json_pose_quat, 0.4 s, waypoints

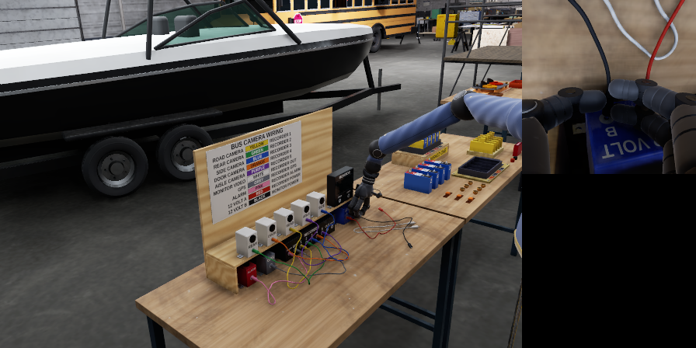R 649 -879 31, 25 16 -96, 46 85 26, 3, tips 0 -15 159, 15 9 159, -15 13 161. Base. Camera 553 1134 1012, 26 -90 -35, -97 -26 -5
{"arm": {"position": [0.649, -0.879, 0.031], "rotation": [0.101, 0.250, 0.956, 0.111], "gripper": 0.003, "thumb": [0.000, -0.015, 0.159], "index": [0.015, 0.009, 0.159], "middle": [-0.015, 0.013, 0.161]}, "base": [0.000, 0.000, 0.000]}

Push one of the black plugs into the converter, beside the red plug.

{"arm": {"position": [0.655, -0.882, 0.032], "rotation": [0.101, 0.250, 0.956, 0.112], "gripper": 0.000, "thumb": [0.000, -0.001, 0.150], "index": [0.015, -0.001, 0.154], "middle": [-0.015, -0.001, 0.153]}}
